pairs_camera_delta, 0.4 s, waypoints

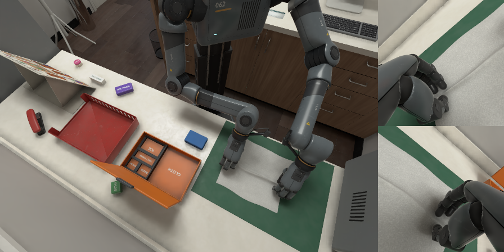R 192 149 793, 6 46 89, -48 79 -38, 22, tips 18 36 120, 25 68 123, 6 83 123, -15 77 121. L 371 235 739, 4 46 89, 50 -78 38, 14, tips 19 -42 118, 26 -71 124, 6 -74 123, -15 -78 121. Base. Camera 800, -5 -45 -89

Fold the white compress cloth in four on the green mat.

R: position x=+1 y=-1 z=+6 rotation rx=+0.7 ry=+0.5 rz=+0.3 grip=+25 thumb thumb_x=-2 thumb_y=-23 thumb_z=+4 index index_x=+1 index_y=+11 index_z=+1 middle middle_x=+0 middle_y=-6 middle_z=+1 ring ring_x=+0 ring_y=+2 ring_z=+0 | L: position x=+3 y=-1 z=+4 rotation rx=-0.2 ry=+0.4 rz=-0.1 grip=+35 thumb thumb_x=-2 thumb_y=+27 thumb_z=+6 index index_x=+1 index_y=-12 index_z=+2 middle middle_x=+0 middle_y=-6 middle_z=+3 ring ring_x=+0 ring_y=+0 ring_z=+0 | base forward=+0 left=+0 turn_left=+0.0
